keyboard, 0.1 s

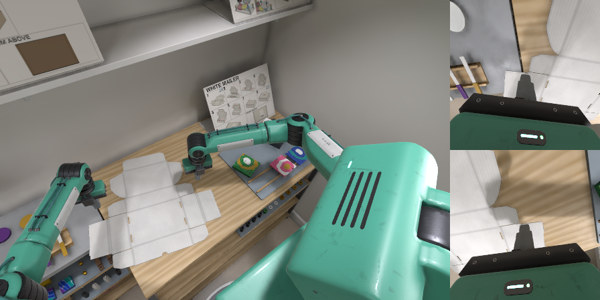R -49 886 574, 0 100 1, 93 0 36, 0. L -419 886 429, 1 100 0, 94 -1 35, 0. Base. Camera 1799, 6 77 63, 100 -8 0

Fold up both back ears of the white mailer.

R> f17 w1 L> a1 f17 w1
